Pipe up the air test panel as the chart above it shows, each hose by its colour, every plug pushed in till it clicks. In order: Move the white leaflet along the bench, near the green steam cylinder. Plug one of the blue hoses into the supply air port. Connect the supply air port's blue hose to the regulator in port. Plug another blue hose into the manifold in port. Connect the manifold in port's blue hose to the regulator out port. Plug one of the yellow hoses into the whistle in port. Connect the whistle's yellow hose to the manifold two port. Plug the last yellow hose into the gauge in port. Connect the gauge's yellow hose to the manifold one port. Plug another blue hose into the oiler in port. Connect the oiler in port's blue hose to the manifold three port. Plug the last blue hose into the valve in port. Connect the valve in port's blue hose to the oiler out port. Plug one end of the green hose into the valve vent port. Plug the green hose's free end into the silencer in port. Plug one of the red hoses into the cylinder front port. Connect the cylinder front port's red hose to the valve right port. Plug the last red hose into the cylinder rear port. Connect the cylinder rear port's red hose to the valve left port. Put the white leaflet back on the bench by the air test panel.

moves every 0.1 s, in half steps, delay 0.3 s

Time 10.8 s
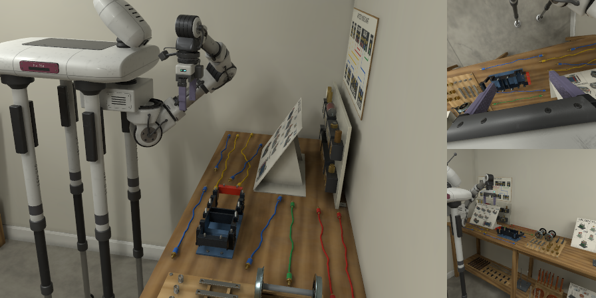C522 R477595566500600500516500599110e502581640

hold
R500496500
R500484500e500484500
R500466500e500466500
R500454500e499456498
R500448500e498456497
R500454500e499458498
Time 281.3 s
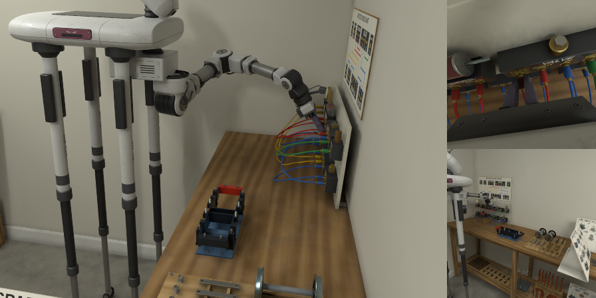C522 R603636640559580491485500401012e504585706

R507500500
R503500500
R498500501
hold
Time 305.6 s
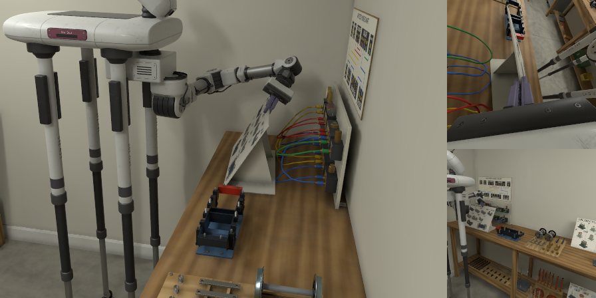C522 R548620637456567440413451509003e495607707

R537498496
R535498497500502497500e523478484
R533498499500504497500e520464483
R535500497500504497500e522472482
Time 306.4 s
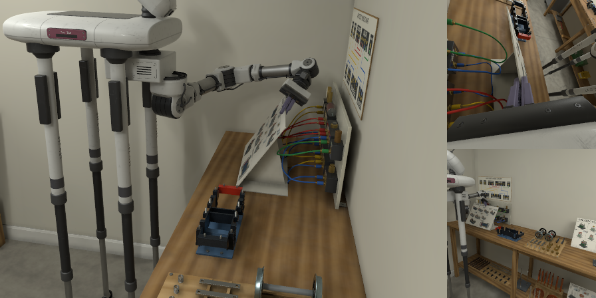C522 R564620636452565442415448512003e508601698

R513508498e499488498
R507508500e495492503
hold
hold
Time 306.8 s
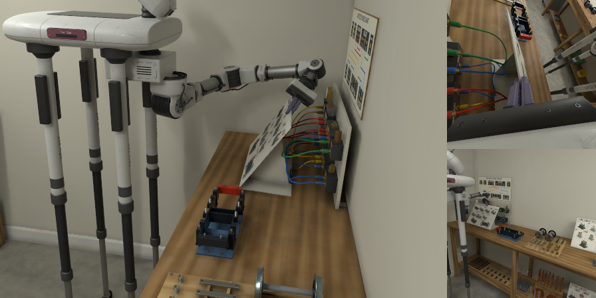C522 R567620636452565442415448513003e512599695

hold
hold
hold
hold
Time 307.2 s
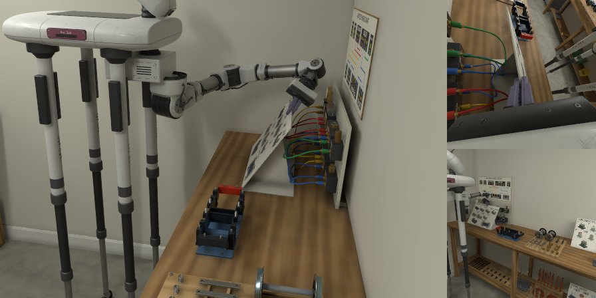C522 R567620636452566442415450513003e512599695

hold
hold
hold
hold
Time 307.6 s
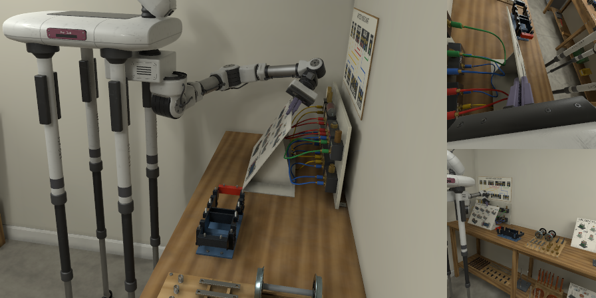C522 R567620636452567443414450513003e512599695

R505498507
R505494511
R505494514
R504498512
R503500508
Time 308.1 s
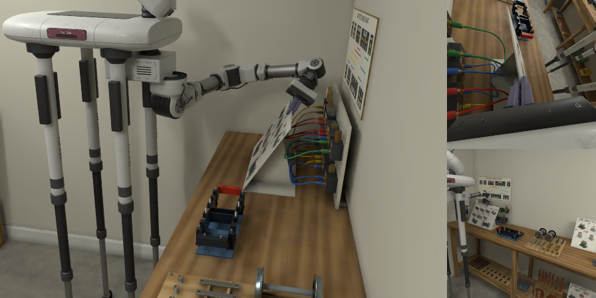C522 R568620636452567442414450513003e512599695

R503500505
R502500503
hold
hold
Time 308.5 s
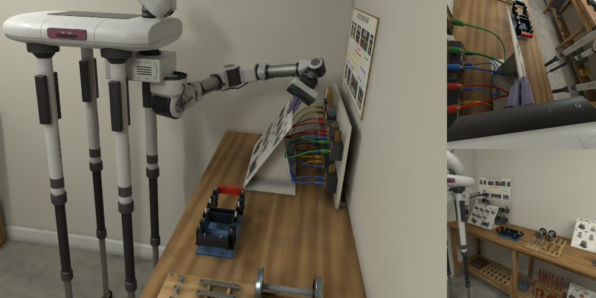C522 R568620638452566442414450513003e512599695

R501500502500500497540
R501500502500500497540
R502500499499500498540
R502498499499500498540
R502498499500500497540
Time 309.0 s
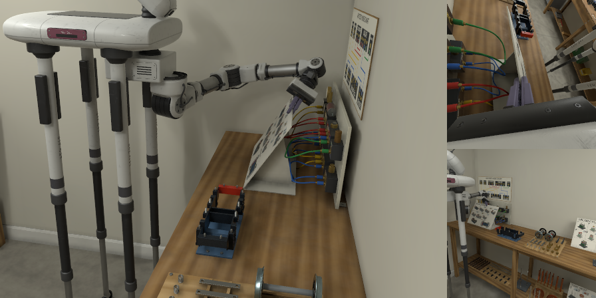C522 R568620639453567442414450513003e511599695

R501500502502498499540
R500502500500498500532
hold
R500500500
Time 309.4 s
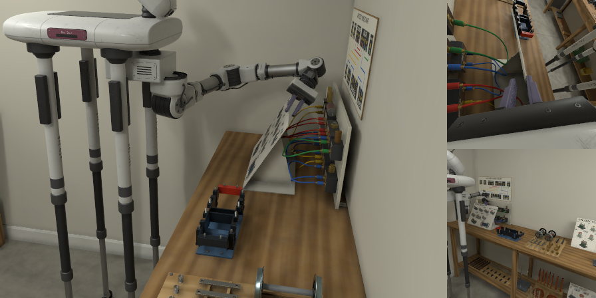C522 R568620639453567442414451513035e511599695

hold
R501498502
R506492508e499478496
R512482516e503464490
R520470525e508468484
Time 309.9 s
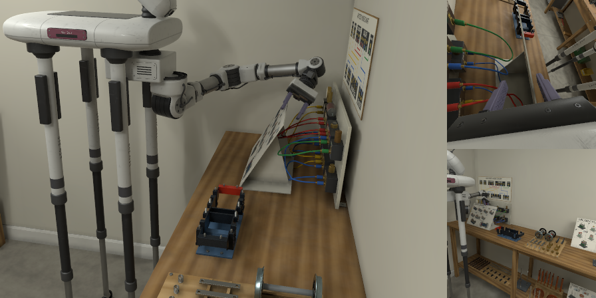C522 R569620639454567442414451513060e511599696

R525462532e517472478
R524456530e512446472
R515450524500502497500e503414466
R490450517500500490500e474428494
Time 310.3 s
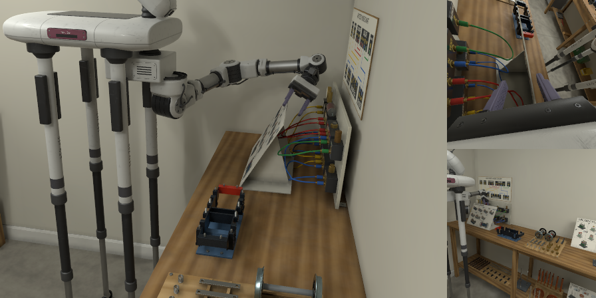C522 R572615643454567442414451513060e513592692

R468456513497500482500e445456526
R450466513494500475500
R440472513494500470500
R436476511495500469500
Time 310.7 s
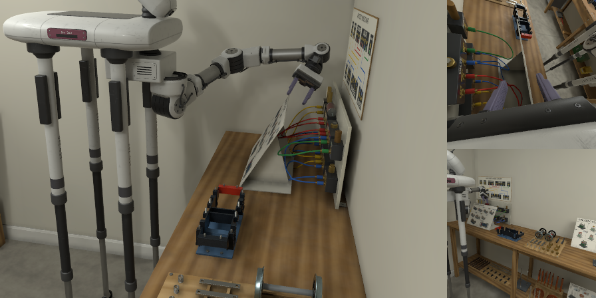C522 R572605647457569442412455513060e508578691

R436476511495500469500e401498548
R436474511494500467500
R439476511495500469500
R448478510495500476500
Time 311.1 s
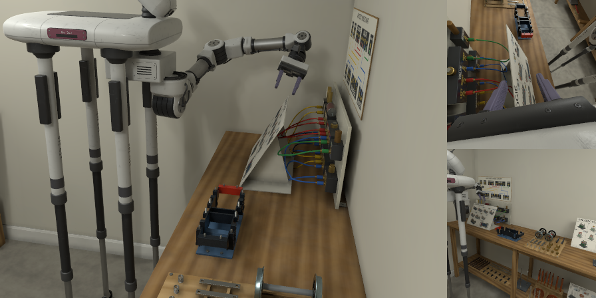C522 R559599650472575439404476515060e487575702

R463484507496500483500
R481492504498502490500
hold
hold
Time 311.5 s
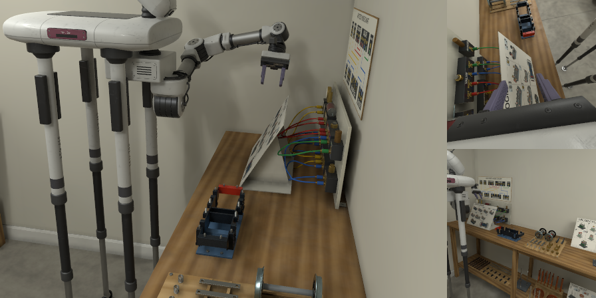C522 R547594652488577437401497514060e470576708

hold
hold
hold
hold
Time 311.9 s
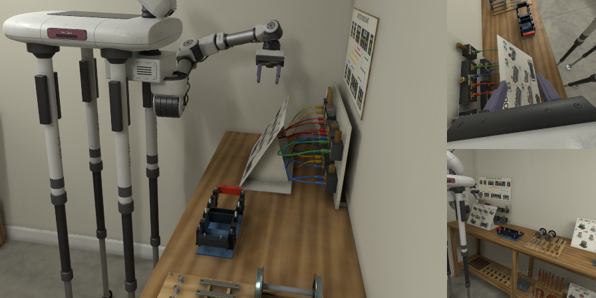C522 R546594652490577437401500515060e469577709

hold
R506500484501500504500
R511500463501500509500e534500493
R518502438503500515500e558504488
R523504422502500520500e572500481
R525508414502500520500e583510478
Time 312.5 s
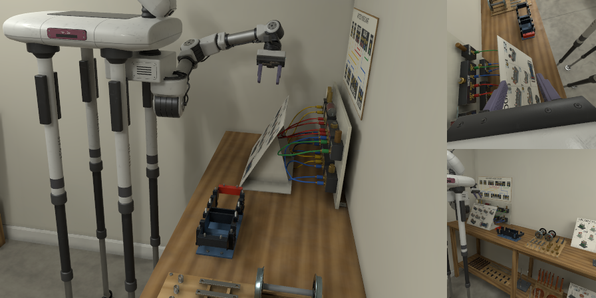C522 R547594647487577437401496515060e472577708

R523512415502502520500e581510472
R523518418504502519500
R523524418505500521500
R523528418503500522500
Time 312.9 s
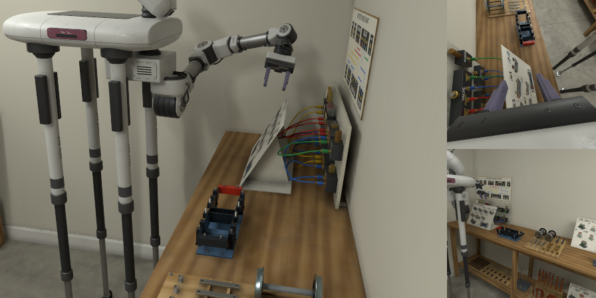C522 R552595631475575439403481516060e489578703

R522532421502500520500e578528462
R521536422504500519500e576536461
R520538425504500519500e567524456
R516532440503502515500
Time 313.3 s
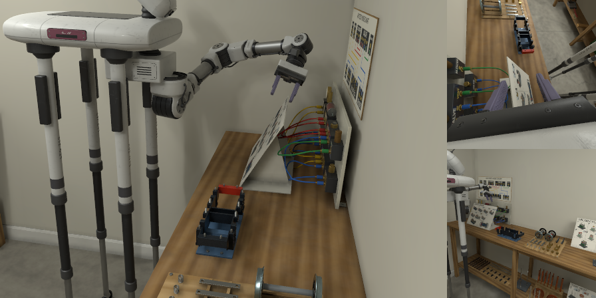C522 R557601613463572441408465516060e505580694

R513524459501500512500
R505512479
R501504494
hold
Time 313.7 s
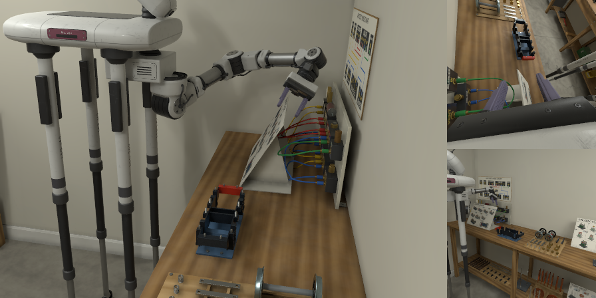C522 R561608600454568443413454516060e517584686

hold
hold
B500504500
B500512500
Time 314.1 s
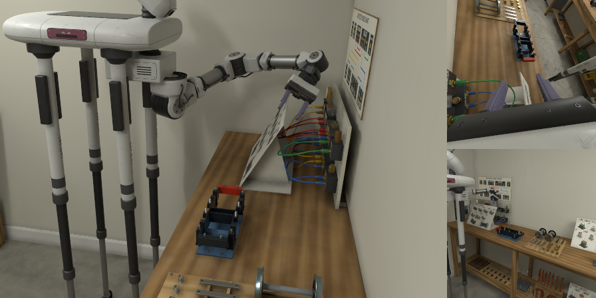C522 R561608599454568443413453515060e517584685

B500521500
B499528500
B499534500
B499537500
B500537500
